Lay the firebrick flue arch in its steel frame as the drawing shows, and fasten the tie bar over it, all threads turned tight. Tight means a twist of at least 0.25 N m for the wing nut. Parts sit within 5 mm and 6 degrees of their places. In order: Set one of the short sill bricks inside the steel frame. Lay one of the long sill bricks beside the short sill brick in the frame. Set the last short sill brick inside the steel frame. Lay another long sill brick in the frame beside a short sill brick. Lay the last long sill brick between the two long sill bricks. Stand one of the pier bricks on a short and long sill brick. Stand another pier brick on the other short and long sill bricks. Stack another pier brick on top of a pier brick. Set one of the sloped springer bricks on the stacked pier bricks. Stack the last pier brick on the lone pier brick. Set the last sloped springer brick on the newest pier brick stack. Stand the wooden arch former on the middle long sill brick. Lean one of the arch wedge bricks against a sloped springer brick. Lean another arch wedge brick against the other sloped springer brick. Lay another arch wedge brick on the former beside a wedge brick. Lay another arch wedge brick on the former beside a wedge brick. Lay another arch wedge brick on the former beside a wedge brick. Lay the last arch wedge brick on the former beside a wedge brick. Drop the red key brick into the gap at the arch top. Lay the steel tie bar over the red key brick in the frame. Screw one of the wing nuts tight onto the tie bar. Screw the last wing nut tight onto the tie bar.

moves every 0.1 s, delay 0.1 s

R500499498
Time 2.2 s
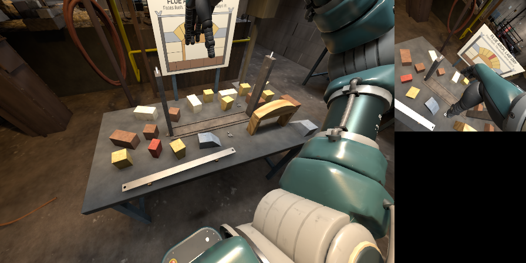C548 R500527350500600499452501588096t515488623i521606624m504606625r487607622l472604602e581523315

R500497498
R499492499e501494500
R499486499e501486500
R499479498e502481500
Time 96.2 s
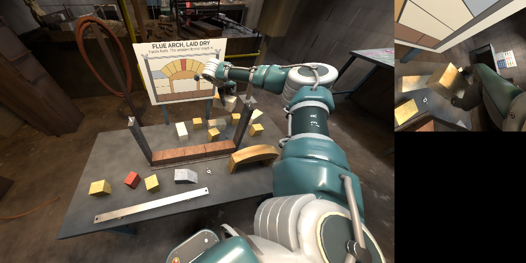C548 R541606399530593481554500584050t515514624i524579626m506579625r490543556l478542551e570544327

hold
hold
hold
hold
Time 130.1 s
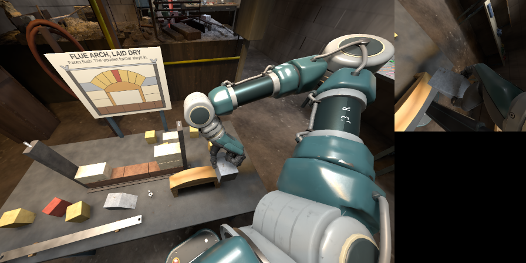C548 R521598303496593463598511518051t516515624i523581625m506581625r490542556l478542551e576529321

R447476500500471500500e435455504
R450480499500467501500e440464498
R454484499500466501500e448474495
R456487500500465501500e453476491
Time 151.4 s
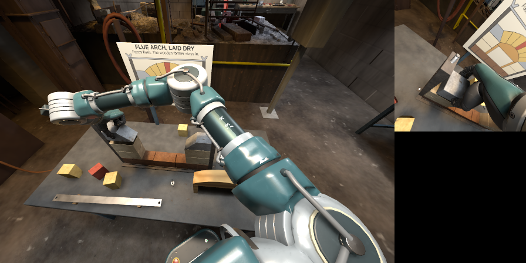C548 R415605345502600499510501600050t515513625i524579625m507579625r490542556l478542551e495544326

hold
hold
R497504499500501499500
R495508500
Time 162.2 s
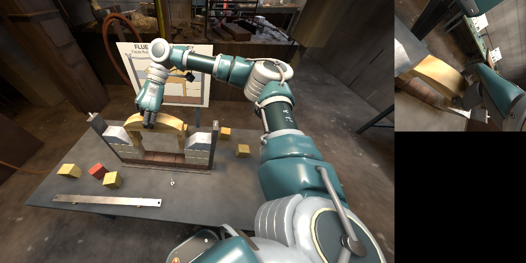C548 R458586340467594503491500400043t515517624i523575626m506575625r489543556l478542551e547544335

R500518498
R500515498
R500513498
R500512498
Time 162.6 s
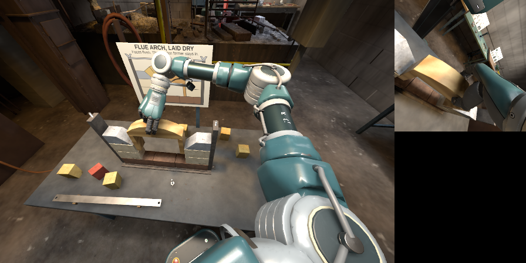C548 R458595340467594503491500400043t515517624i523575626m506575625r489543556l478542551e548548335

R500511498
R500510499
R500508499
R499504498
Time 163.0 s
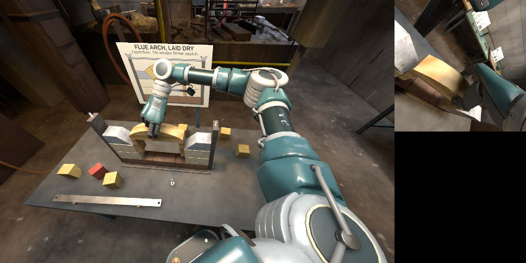C548 R458600340467594503491500400043t515517624i523575626m506575625r489543556l478542551e548550335

R499500498
hold
hold
R500504498501500501500
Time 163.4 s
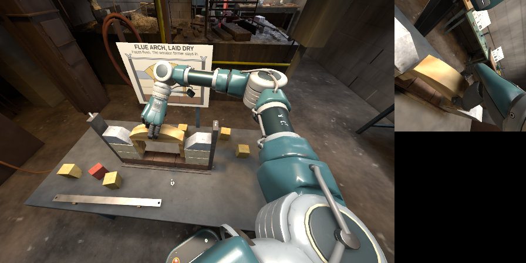C548 R458600340467594503491500400043t515517624i523575626m506575625r489543556l478542551e548550335

R500509498
R501514498
R500516499e498506501
R500517499e498504501
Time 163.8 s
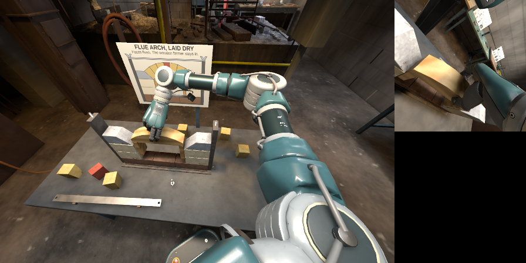C548 R458606340466594503491500400043t515517624i523575626m506575625r489543556l478542551e548553335

R500516498
R500513498
R500509498
R499506499
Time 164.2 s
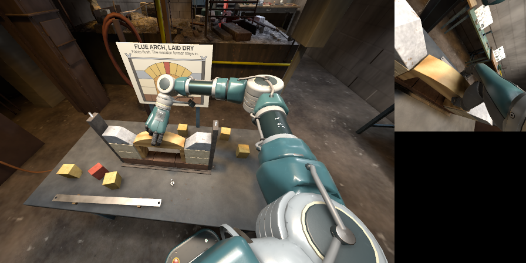C548 R458612340466594503491500400043t515517624i523575626m506575625r489543556l478542551e548555335

R499504498
R500502498
hold
hold
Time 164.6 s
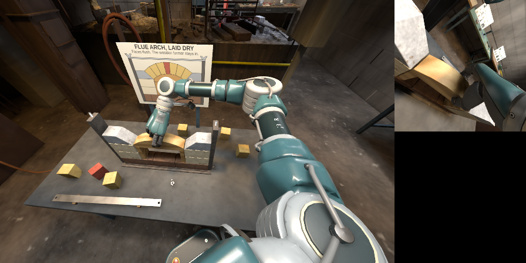C548 R458614340466594503491500400043t515517624i523575626m506575625r489543556l478542551e548556335

R500499499500500499500
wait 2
Rt502531492i499484497m499484495
Rt500511499i500495500m500494499
Rt500499500i500501500m500501500
Rt500499500i500501500
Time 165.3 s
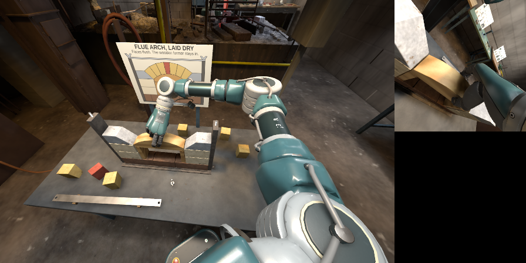C548 R458614340467594503491500400044t515516624i524576626m506576625r489543556l478542551e548556335

Rt500499500i500502500m500502500
Rt500499500i500502500m500502500
R500498498t500494500i500505500m500505500r500499501l500499501
R499496498t500491500i500510500m500510500l500500503
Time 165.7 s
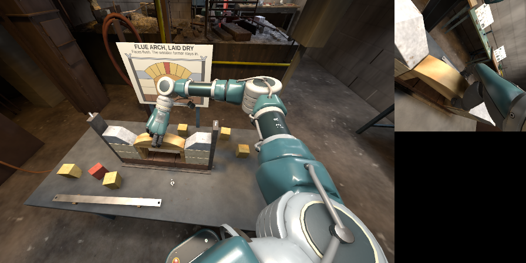C548 R458614340467594503491500400050t515513625i524579626m506579625r489543556l478542551e548556335

R499488498500504499500t500488500i500514500m500515500r500498506l500499504
R498479497500509498500t500489500i500513500m500513500r500499504l501498506
R496468495500516498500i500507500m500507500r500499507l501499503e510482498
R492462493499522497500r500499505l501500502e508476498
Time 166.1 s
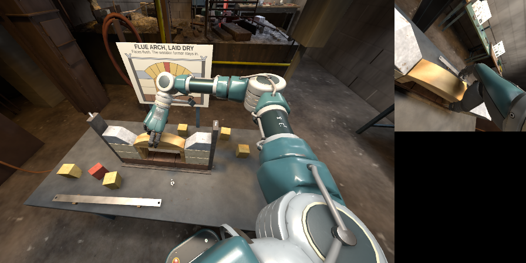C548 R458608340469595506482501402079t515500625i524594626m506594625r490541561l478540556e549554335

R484465489498528495500l500500502
R476473485497532494500r500500502
R470485482496534495500t500501500
R467496482496535496500l501499501e486478499
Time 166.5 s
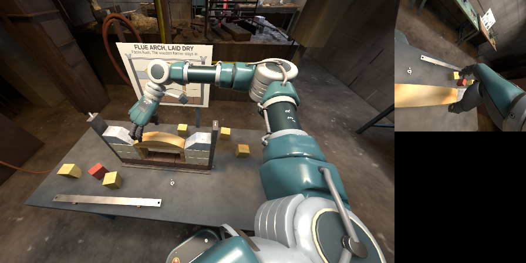C548 R450595336482597515442501418082t515498625i524595626m506595625r490540566l478540559e550544334

R467504483495536496500e481474498
R468507484495536497500
R469511485494535498500
R469513486494535499500
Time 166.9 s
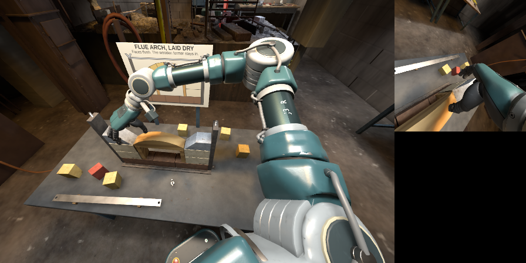C548 R436598329497599513407502465081t515499625i524595626m506595625r490540566l479539559e539530333

R471515488494533499500e460467488
R473516488495532500500e457469485
R475518489495531500500e460485489
R475519489495531501500e464503495
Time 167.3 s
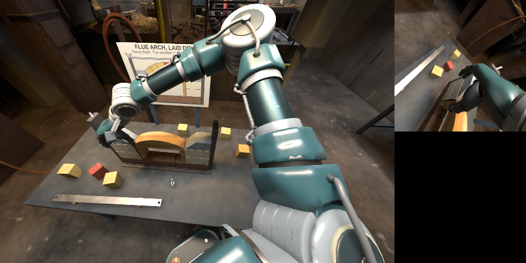C548 R426603325503600507400502506081t515499625i524595626m506595625r490540566l479539559e526520329

R475522490495532502500e464515498
R473524489495533503500e465530502
R472528487495535503500e466547505
R473531487495536504500e464548500
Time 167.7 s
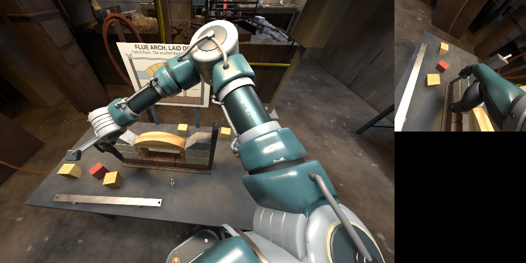C548 R415613321501600498414502551081t515499625i524595626m506595625r490540566l479539559e510525329

R474534487496535505500e459540491
R475537486497534505500e455538484
R477540487498532505500e459545482
R482542489498529505500
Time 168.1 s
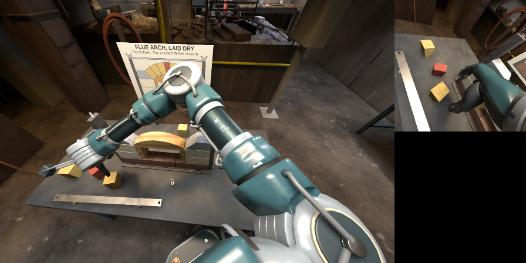C548 R404628316492600495450501587081t515499625i524595626m506595625r490540566l479539559e494543326

R488539493499524505500e483563486
R494532496500518504500e493559489
R499524498500512502500e498540491
R500511498e498516495
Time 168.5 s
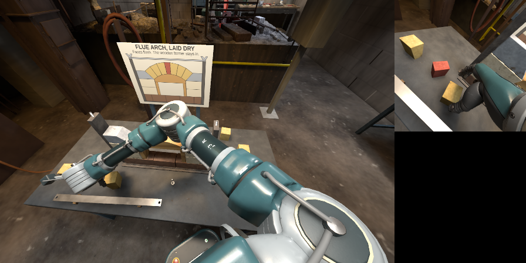C548 R399643313485599497480500598081t515499625i524595626m506595625r490540566l479539559e485566320

R501503498500501500500
hold
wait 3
R500500500
hold
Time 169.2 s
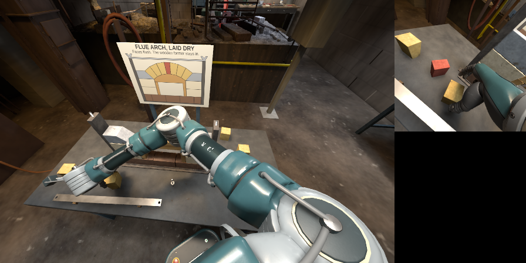C548 R399644313484599497482500598081t515499625i524595626m506595625r490540566l479539559e485570319

R500500500
hold
hold
R501508498t500501500m500498500e502512498
R501517498t500504500i500498500m500495500e504523496
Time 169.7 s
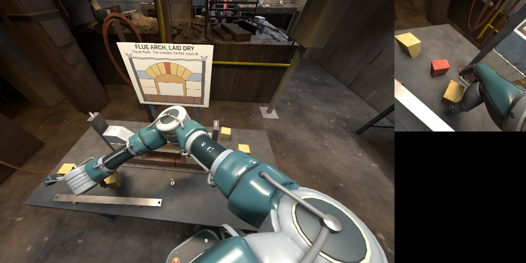C548 R399645313484599497482500598081t515499625i524595626m506595625r490540566l479539559e485570319

R501521499e505527494
R500519499t500503500m500495500e506525494
R500514499t500503500i500498500m500495500e505519495
R501510499t500503500m500495500e503515496
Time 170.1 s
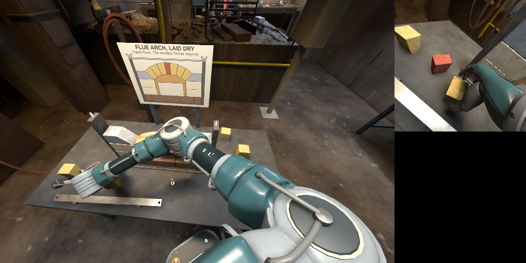C548 R399653313485599497482500598073t515503625i524593626m506589625r490540566l479539559e487582316

R501506500t500503500m500495500e503512497
R501504499t500503500i500498500m500495500e503511497
R500501499t500503500m500495500e503509497
R500501499t500503500m500495500e503506498
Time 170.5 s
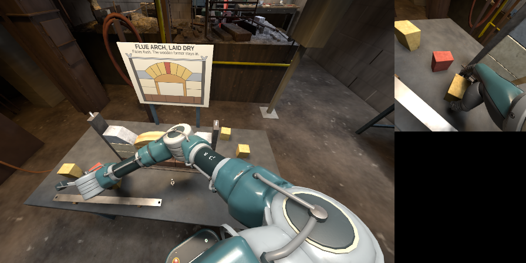C548 R399655313485599497482500598066t515506625i524591626m506583625r490540566l479539559e488586315

Rt500503500i500498500m500495500e502504499
R500500499t500503500m500500499
Rt500503500m500501500
Rt500499500i500498500
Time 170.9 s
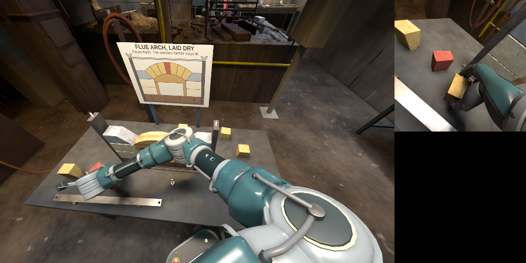C548 R399656313484599497482500598060t515509625i523589626m506580625r490540566l479539559e488588315

Ri500498499
hold
Ri500497500
Ri500495500
R500498499i500495500
R500489499i500495500e503501501
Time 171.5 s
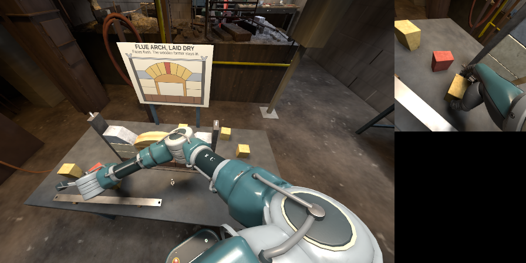C548 R399656313484599497482500598059t515508625i523584626m506581626r490540566l479539559e488588315

R501478499i500495500
R502465500i500495500
R502453501t500506500i500497500m500497499
R504442503t501522497i499491498m500489497r500500498l500500498e503472514
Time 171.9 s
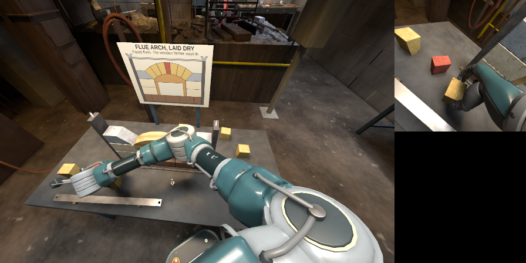C548 R399645313484599497482500598056t515508625i523577625m506581626r490540566l479539559e490584318

R506436504t502537492i499484497m500482495r500500497l501500497e504468515
R509434507t500498500i501497500m500498501r500500501l500500501e506467515
R513436511t499491502i501500502m500499503r500500502e510468515
R517437515t499491503i501501502m500500503l500500502e516469516
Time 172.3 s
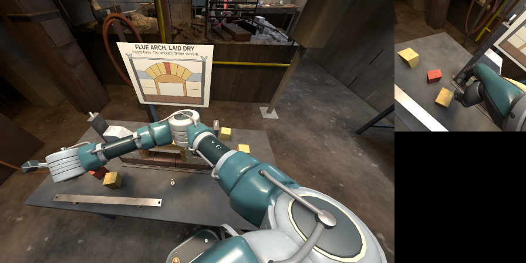C548 R401621315484599497482500598017t516534621i523566624m506567622r490540564l479539558e492573323

R521439517500501498500i500497501e516469514
R524443521501504491500t500505500i500494500m500495500e509459509
R524449525502507483500t500505500i500494500m500495500
R522470532502511475500i500494500m500495500
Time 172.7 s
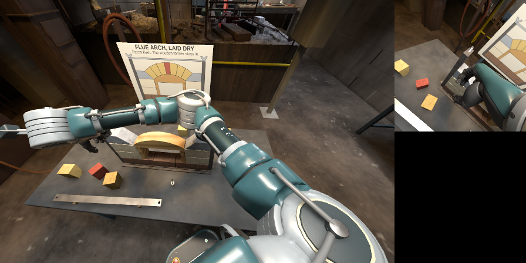C548 R410596323489599498484500599027t515525624i524566626m506567625r490540566l478539560e497559328

R520493538502513471500t500504500i500494500m500495500e482457487
R516515538501512472500t500504500i500494500m500495500
R512525532501510476500i500493500m500495500
R509530520500507482500t500504500i500493499m500494499
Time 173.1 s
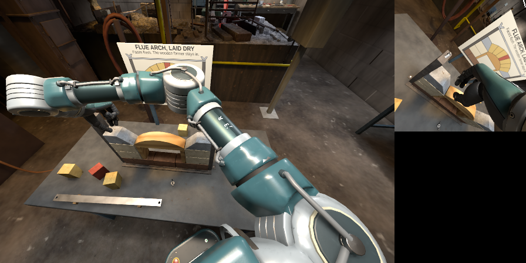C548 R421590339527596499501501600015t515530624i524558626m506561626r490540566l479539560e491543324

R507523511500505488500t500504500i500494499m500494499
R505513504t500504500m500495500
Rt500504500m500496500
R501501499501500500500t499504500m500497500
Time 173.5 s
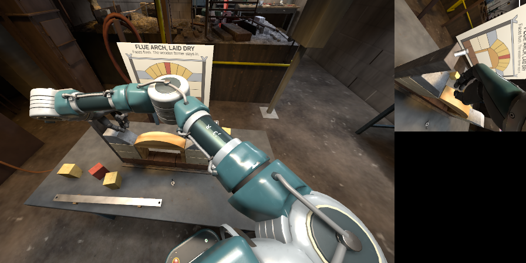C548 R424599345545589495509501600003t516534624i524551625m506554625r490540566l479539560e484548320

Rt499505500m500498500
R499499498t500499500i500507500m500506500
R497494492500499504500t500492500i500513500m500513500
R493490485501496509500t500486500i500517500m500517500
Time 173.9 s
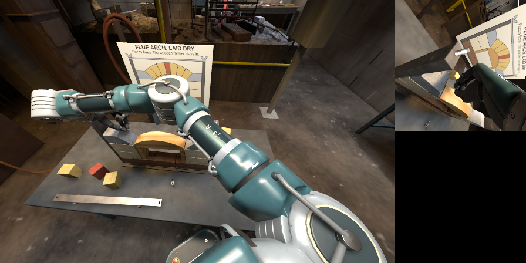C548 R424600345545589495509501600000t515539624i524552625m506552625r490540566l479539560e484548320

R488490476501494515500t500483500i500518500m500518500e513493508
R483492468501492520500t500482500i500518500m500518500e514487508
R481496461500490525500t500482500i500518500m500518500e519493511
R480503457498489527500t500482500i500518500m500517500e519506512
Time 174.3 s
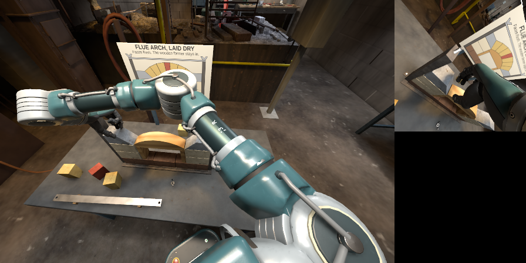C548 R419596336526597500501500600038t515520624i524574625m506574625r490540566l479539560e489545323

R483517459497489526500t500484500i500515500m500515500
R485532463497491522500
R485546472498495514500
R482553480499498505500
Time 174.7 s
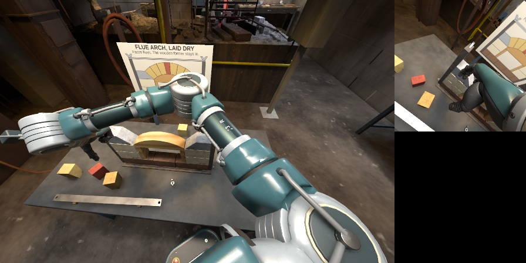C548 R408606318487599498485500599079t515499625i524594625m506594625r490540566l479539560e495555327

R479556487
R480556491e483543483
R486554495e492552483
R492549497e499554483
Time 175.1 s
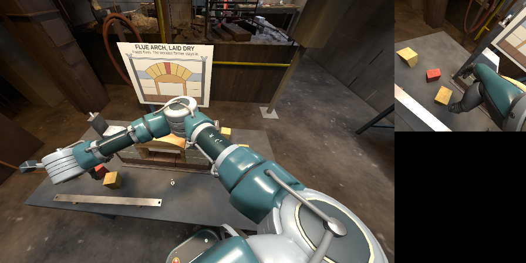C548 R401627313485599497484500599081t515499624i524594625m506595625r490540566l479539560e489567322

R497539499e503545485
R500528500e504533488
R500515500e503518493
R500505499
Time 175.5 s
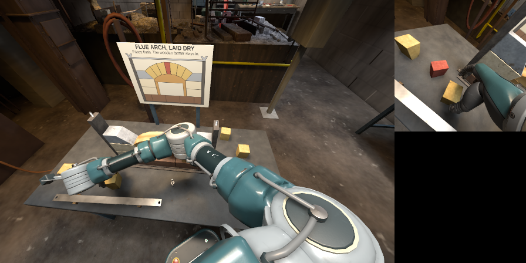C548 R399644312485599497484501599081t515499624i524594625m506595625r490540566l479539560e490587315

hold
hold
R500508499t500502500i500496500m500497500
R500517499t500505500i500494500m500495500
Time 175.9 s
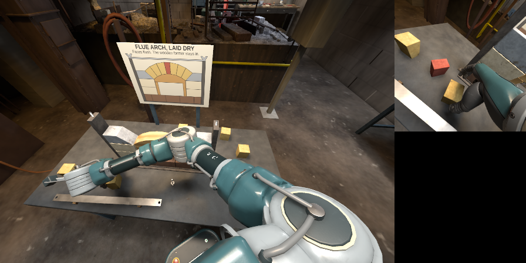C548 R399645312485599497484500599081t515499624i524594625m506595625r490540566l479539560e490588315

R500520499500499501500i500494500m500495500
R500517499t500504500i500494500m500495500
R500513499t500504500i500494500m500495500e502513493
R500510499t500504500i500494500m500495500e502514492
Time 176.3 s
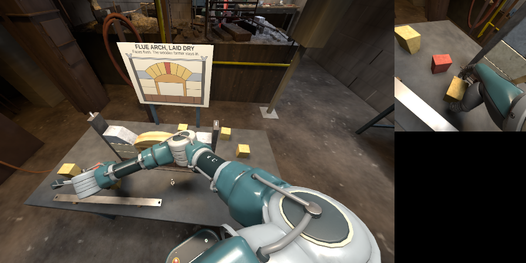C548 R399652312484599497483500599070t515503624i524587625m506589625r490540566l479539560e490591314

R501507499t500504500i500494500m500495500
R501504499t500504500i500494500m500495500
Rt500504500i500500501m500495500
Rt500504500i500501500m500495500
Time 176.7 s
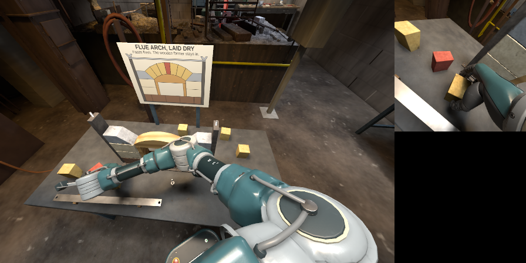C548 R399656312484599497483500599057t515509624i524580625m506582625r490540566l479539560e491595312

R500500499t500504500m500495500
Rt500501500i500499500m500499500
Rt501515499i499492500m500493499r500500498l500500499
Rt502530494i498485498m500486496r500500497l501500497
Rt503541489i498480496m499481494
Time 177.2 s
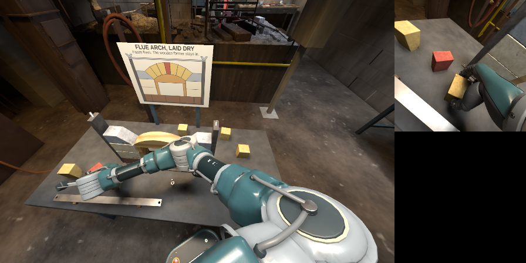C548 R399656312484599497483500599054t515511625i524580626m506580625r490540566l478539559e491595312

Rt503539489m499481494r500500497l501501497
R500498499t503541489i499479496m499478494r500500497
R500491500501501498500l500500498
R499480501501502496500t504540488r500500497l500500498
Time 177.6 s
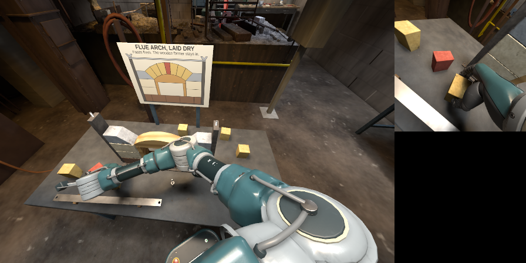C548 R399656312484599497483500599051t515513625i524579625m506579625r490540562l479540555e490595311

R497468501501502495500
R498458502501503493500t504541488r500501497l500501498
R501449503501505490500e481469503
R505443504501506487500e479455505
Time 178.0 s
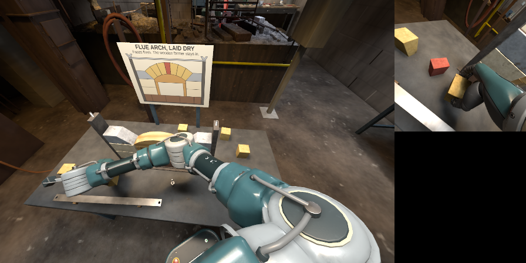C548 R398641314493600499487500599050t515513625i524578625m506579625r490541559l478540553e485586312

R511440504502506486500r500501498l500501498e480446506
R517441504502506485500e485441506
R522443504501506485500e491443505
R526445507500507484500t503541488r500501499e495444503
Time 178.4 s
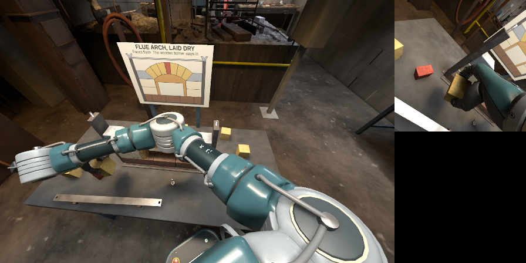C548 R403620316511599501495500600050t515513625i524578625m506578625r490542557l478541551e480568315

R530449513500507484500
R532455521500507485500e507450504
R528468535499506487500e508458504
R522481546499506488500e506476502
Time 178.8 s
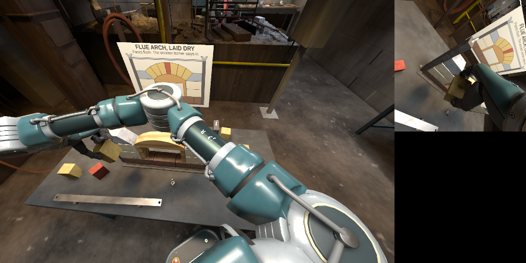C548 R416599321533595499504499600050t515513625i524578625m506578625r490542556l478542551e480547317

R514498547499504491500
R508507541500502495500
R506513529
R505513518
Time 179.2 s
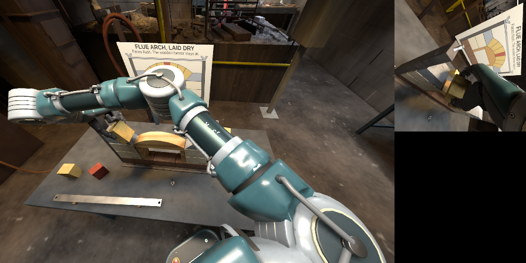C548 R423595340544589495511500599050t515513625i524578625m506578625r490542556l478542551e482542318

R503508507
R502502501
hold
hold
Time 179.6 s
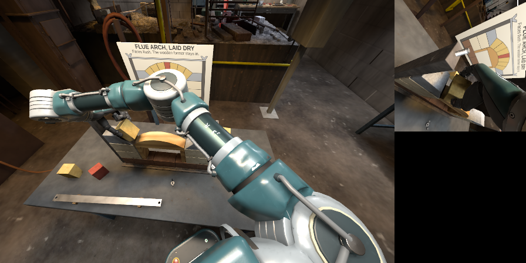C548 R424599345545589495511500599050t515513625i524578625m506578625r490542556l478542551e484544319

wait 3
R500498498
hold
R500499498
hold
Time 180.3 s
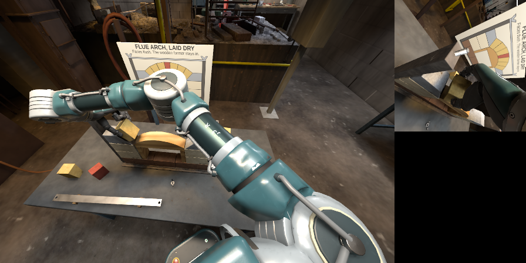C548 R424599344545589496511500599050t515513625i524578625m506578625r490542556l478542551e484544319

hold
R500504500499500499500
R501509500
R502511500
R503510499499500500500
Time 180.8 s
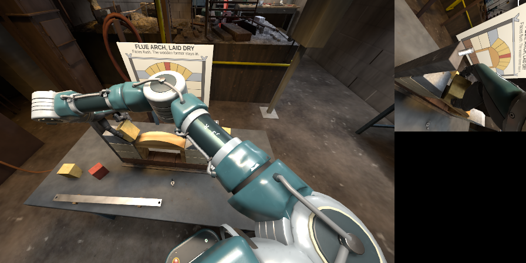C548 R424601345545589495511501599050t515513625i524578625m506578625r490542556l478542551e483546319

R502508499
R501505499500500500500
R501503498
R502503498
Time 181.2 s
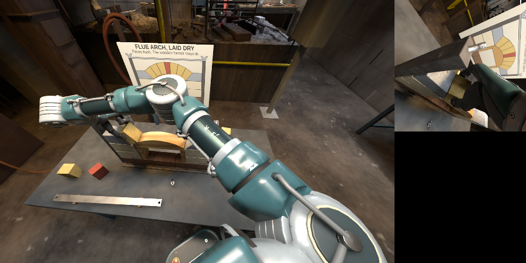C548 R425605345545589494511501599050t515513625i524578625m506578625r490542556l478542551e484548320

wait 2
Rt501532493i498484498m500484496
Rt500511499i499495500m500494499
Rt500499500i500501500m500501500
Rt500499500m500501500
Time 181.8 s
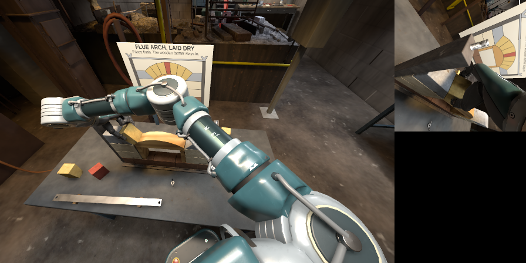C548 R425606345545589494511501599052t515512625i523579626m506579625r490542556l478542551e484548320

Rt500499500i501502500m500502500
R500500498t500499500i500502500m500502500
R499499498t500495500i500506500m500505500r500499501l500499501
R499496499t500491499i500510500m500510500r500497503
